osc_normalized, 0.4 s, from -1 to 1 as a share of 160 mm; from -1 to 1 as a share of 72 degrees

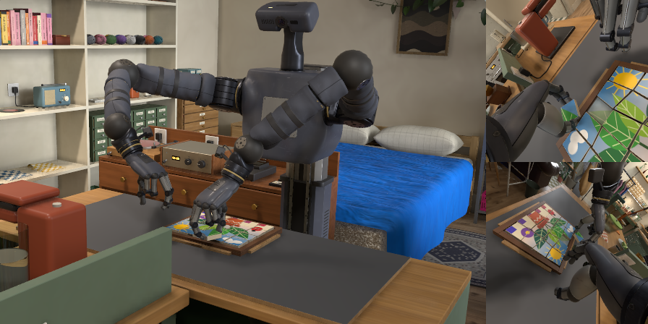R 521 -161 90, 0 4 -100, 2 100 4, 60, tips 15 9 124, 24 84 125, 6 84 125, -10 40 66, -21 39 60. L 553 36 59, -5 0 -100, -90 43 5, 36, tips 15 -21 124, 24 -72 125, 6 -72 125, -10 -42 56, -22 -41 52. Base. Camera 1719 781 540, -85 -48 -22, -50 87 3

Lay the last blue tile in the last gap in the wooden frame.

[0.016, -0.236, 0.037, -0.026, 0.002, 0.000, -0.25, 0.000, 0.000, 0.000, 0.000, 0.000, 0.000, 0.000, 0.000, 0.000, 0.000, 0.000, 0.000, 0.000, 0.000, 0.000, -0.217, -0.205, -0.028, 0.017, 0.017, 0.262, 0.57, 0.000, 0.000, 0.000, 0.000, 0.000, 0.000, 0.000, 0.000, 0.000, 0.000, 0.000, 0.000, 0.000, 0.000, 0.000, 0.000, 0.000, 0.000]
